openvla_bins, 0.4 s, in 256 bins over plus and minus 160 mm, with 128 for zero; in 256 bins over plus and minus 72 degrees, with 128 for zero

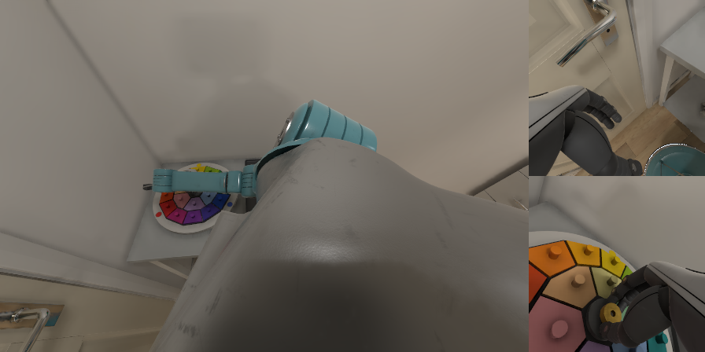R -297 53 746, -1 62 78, 15 -77 62, 22, tips 14 28 124, 24 65 125, 6 65 124. L -297 387 331, 44 41 80, 90 -24 -37, 60, tips 15 -9 124, 21 -84 125, 4 -84 125. Base. Head -73 52. Camera 672, 0 -62 -78

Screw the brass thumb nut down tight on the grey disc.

128 128 128 128 157 164 19 126 121 130 128 130 129 128 129 129 128 128 128 128 128 128 159 128 128 128 128 128 128 128 128 128 128 128 128 128 128
